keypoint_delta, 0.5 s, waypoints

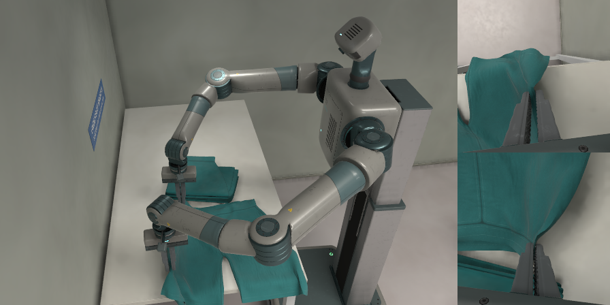R -197 1122 1161, 0 100 0, -100 0 -5, 3. L -199 1079 813, -1 100 0, -98 -1 -20, 10. Base. Camera 2007, 0 60 80, 100 1 0

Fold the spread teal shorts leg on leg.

R522476504497499502506499501 L542461508506499502497499500 B500500500
